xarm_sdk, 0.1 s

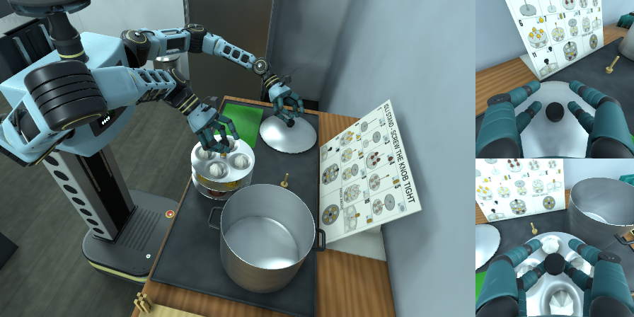R 481 -10 1010, 76 -13 -64, -17 -99 0, 40, tips 19 -28 131, 19 28 131, -19 15 129, -19 -15 129. L 650 320 912, 72 -51 -47, -57 -82 0, 41, tips 19 29 131, 19 -29 131, -19 -29 131, -19 29 131. Base. Camera 630 -539 1556, -14 66 -74, 96 27 5
right.set_servo_cartesian([481.5, -9.5, 1009.9, 179.9, -50.2, -9.7])
right.set_gripper_position(302)
right.move_thumb(18.5, -28.1, 131.0)
right.move_index(18.6, 27.9, 131.0)
right.move_middle(-18.6, 14.6, 128.9)
right.move_ring(-18.6, -14.9, 129.0)
left.set_servo_cartesian([649.9, 319.6, 911.5, 179.9, -61.9, -34.8])
left.set_gripper_position(315)
left.move_thumb(18.7, 28.6, 130.8)
left.move_index(18.6, -28.9, 130.8)
left.move_middle(-18.6, -28.8, 131.2)
left.move_ring(-18.6, 28.9, 131.4)
base.move(0.0, 0.0, 0.0)

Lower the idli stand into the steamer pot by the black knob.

right.set_servo_cartesian([478.9, -8.4, 1064.3, 180.0, -50.2, -9.8])
right.set_gripper_position(301)
right.move_index(18.6, 27.8, 130.9)
right.move_middle(-18.6, -2.1, 121.0)
right.move_ring(-18.6, 1.9, 121.1)
left.set_servo_cartesian([648.7, 319.6, 912.4, 180.0, -62.0, -34.9])
left.set_gripper_position(319)
left.move_thumb(18.7, 28.8, 130.8)
left.move_index(18.6, -29.5, 130.9)
left.move_middle(-18.6, -29.1, 131.2)
left.move_ring(-18.6, 29.1, 131.4)
base.move(-0.1, 0.1, 0.0)
